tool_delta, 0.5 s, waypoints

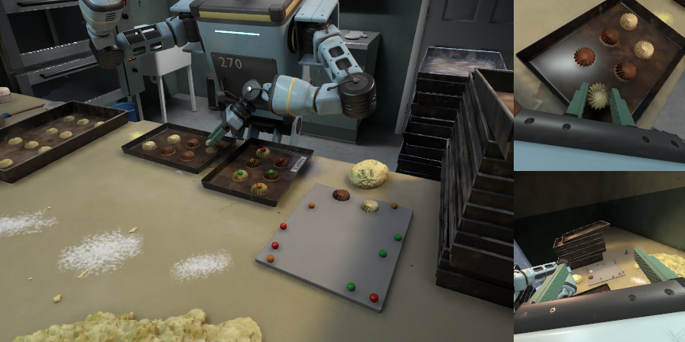R -282 33 1006, 74 7 -67, -67 -6 -74, 110. L -148 502 1049, -69 72 -8, -10 2 100, 35. Base. Camera 546, 0 51 86, 100 1 0

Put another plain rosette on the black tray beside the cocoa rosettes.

R500500500 L486505519498500502499
